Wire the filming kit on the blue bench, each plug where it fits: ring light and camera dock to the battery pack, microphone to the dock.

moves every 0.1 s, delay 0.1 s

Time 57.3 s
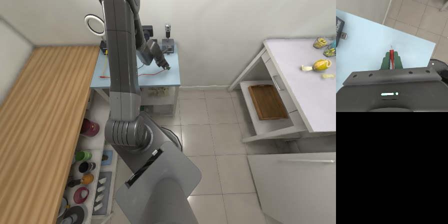C568 R500672416542588522547500412010e464541360

R500495518501482500500
R500495519501483500500
R501496519500483500500
R500497519500482500500
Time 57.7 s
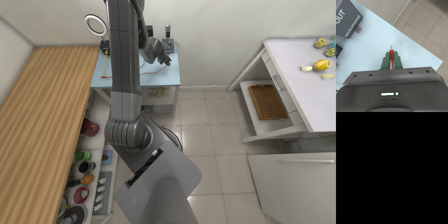C568 R500670425535588532569500427010e467541360

R500497518501482501500
R500497518500482501500
R500497518500482500500
R499498518500483499500
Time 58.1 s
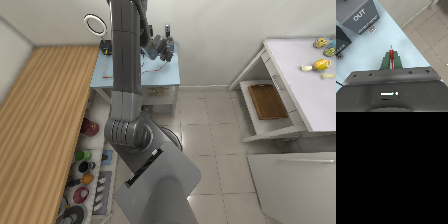C568 R500669433523588540586501449010e469542361

R500499517500483499500
R500500517500483500500
R499499517500482500500
R498499519500482500500
